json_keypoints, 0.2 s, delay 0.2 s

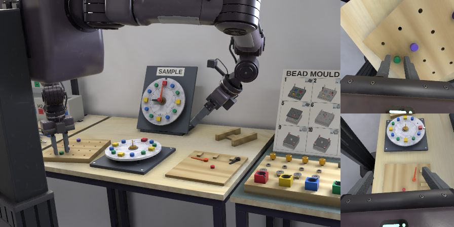R 411 -188 189, -28 64 -72, 92 40 0, 110. L 181 311 35, 0 0 -100, 97 -23 0, 29. Base. Camera -530 -1083 571, 65 71 -27, 73 -68 -7
{"right": {"points": [444.2, -264.6, 274.7, 351.3, -213.6, 188.8, 470.4, -162.2, 188.5]}, "left": {"points": [181.5, 310.4, 154.5, 205.2, 305.0, 34.5, 157.4, 316.4, 34.6]}, "base": [0.0, 0.0, 0.000]}

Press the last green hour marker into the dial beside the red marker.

{"right": {"points": [443.7, -264.8, 274.8, 350.8, -213.8, 189.0, 469.9, -162.4, 188.6]}, "left": {"points": [180.9, 310.3, 154.1, 190.5, 308.2, 34.0, 170.9, 312.9, 34.1]}, "base": [0.1, 0.0, 0.000]}
